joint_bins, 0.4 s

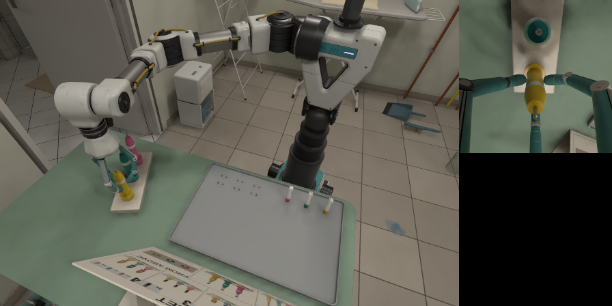R joints 89 52 -77 79 85 -95 -69, 679 -415 94, 1 2 -100, -10 99 2, 29, tips 0 -22 198, 17 11 199, -18 11 200. Torso joints 270. Base. Camera 912 95 704, -60 -35 -72, -51 86 1

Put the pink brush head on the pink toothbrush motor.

128 128 128 128 128 128 128 55 128 127 129 130 128 128 126 129 128 128 128 128 128
